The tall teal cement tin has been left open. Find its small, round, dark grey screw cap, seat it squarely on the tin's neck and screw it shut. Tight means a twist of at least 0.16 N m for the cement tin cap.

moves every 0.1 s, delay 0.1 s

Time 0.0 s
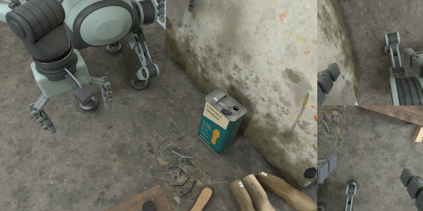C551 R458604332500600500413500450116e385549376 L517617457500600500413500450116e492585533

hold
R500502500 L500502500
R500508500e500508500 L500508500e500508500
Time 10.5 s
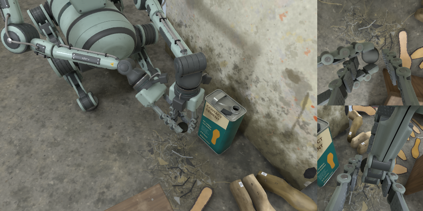C551 R518655363568556452443500418034e394607410 L519654362500600500582500443048e492589442

L501504500
hold
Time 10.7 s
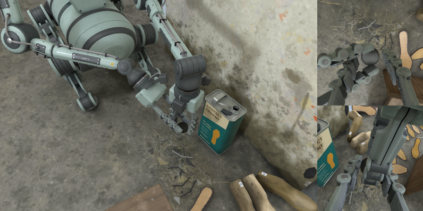C551 R518655363568556452443500418034e394607410 L520655362500600500582500443048e492589442

hold
L500500500500500500460
L499500500500500500460
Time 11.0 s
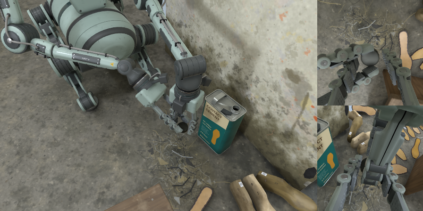C551 R518655363568556452443500418034e394607410 L520655362500600500582500443048e492589442

L500500500500500500460
L500500500500500500460
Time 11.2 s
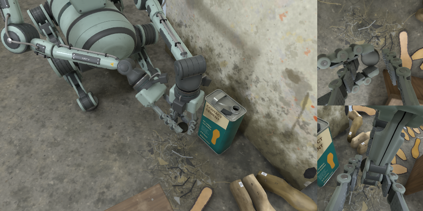C551 R518655363568556452443500418034e394607410 L520655362500600500582500443042e492589442

L500500500500500500463
hold
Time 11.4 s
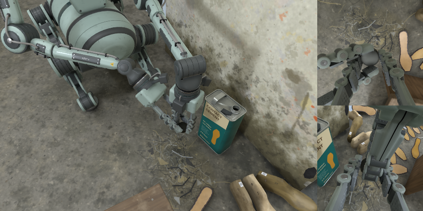C551 R518655363568556452443500418034e394607410 L520655362500600500582500443034e492589442

hold
hold
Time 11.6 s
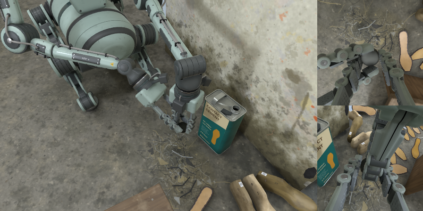C551 R518655363568556452443500418034e394607410 L520655362500600500582500443034e492589442

hold
hold
R500500500500500500520
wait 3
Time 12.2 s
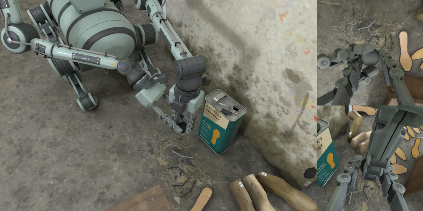C551 R517655363568556452443500418034e394607410 L520655362500600500582500443034e492589442

hold
hold
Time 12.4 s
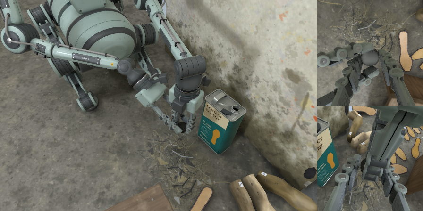C551 R517655363568556452443500418049e394607410 L520655362500600500582500443034e492589442

hold
hold
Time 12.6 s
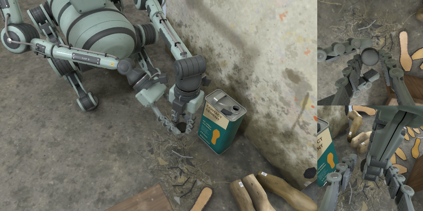C551 R518655363568556452443500418054e394607410 L520655362500600500582500443034e492589442

R497499502 L503498499
R490498507 L507495497
